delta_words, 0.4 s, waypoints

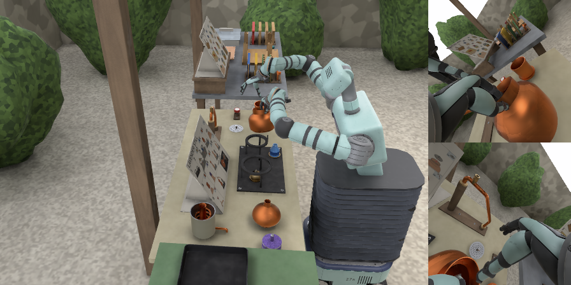R 178 955 1831, 0 100 0, -94 1 35, 81, tips 13 -10 103, 18 89 104, 3 90 105. L 252 1034 1779, -7 99 15, 39 17 -90, 0, tips 13 -33 104, 18 -43 105, 3 -44 106. Base. Camera 1922, -1 57 82, 100 2 0

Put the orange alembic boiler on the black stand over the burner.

R near 1 tipaway 0t500500500i500500500m500500500 L left 16 up 62 near 77 cw 3t506462474i497527483m502517490 B500500500
